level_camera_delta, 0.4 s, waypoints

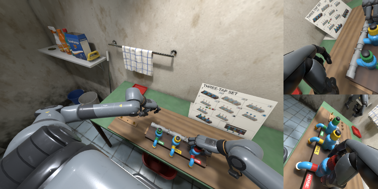R 308 594 167, 1 100 0, -73 1 68, 48, tips 17 14 124, 26 79 125, 6 78 124, -13 41 64. L 59 522 359, 0 100 0, -90 0 -43, 22, tips 17 -20 108, 26 -73 109, 6 -44 75, -13 -40 66. Base. Camera 701, 0 69 72, 100 0 0

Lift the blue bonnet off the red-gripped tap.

R499500499501592501501t500500500i500500500m500501500r500500501 L500500500500500500499t500500500i500500500m500500500r500500500 B500500500
